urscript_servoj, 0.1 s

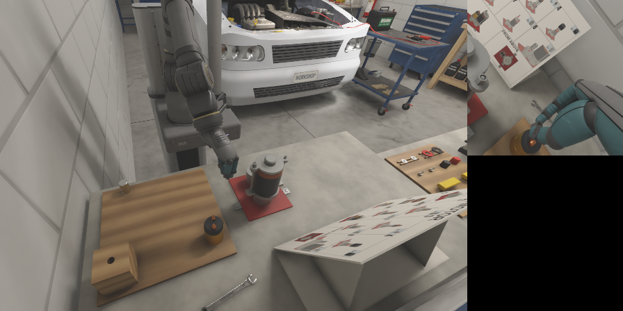R joints 23 1 19 124 26 21 -37, 470 13 1005, -1 0 -100, 98 21 -1, 0, tips 13 30 104, 13 47 105, 6 38 53. Torso joints 561. Base. Camera 799 -112 1379, -68 30 -67, 37 93 4
servoj([0.3985, 0.0136, 0.3309, 2.1685, 0.4454, 0.3752, -0.6431])
rq_move(254)
set_thumb([0.013, 0.030, 0.104])
set_index([0.013, 0.047, 0.105])
set_middle([0.006, 0.038, 0.053])
set_torso([0.561])
set_base([0.000, 0.000, 0.0000])

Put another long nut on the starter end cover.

servoj([0.4224, 0.0652, 0.3416, 2.0732, 0.7054, 0.6088, -1.2004])
rq_move(255)
set_thumb([0.014, 0.039, 0.101])
set_index([0.015, 0.039, 0.102])
set_base([0.000, 0.000, -0.0001])
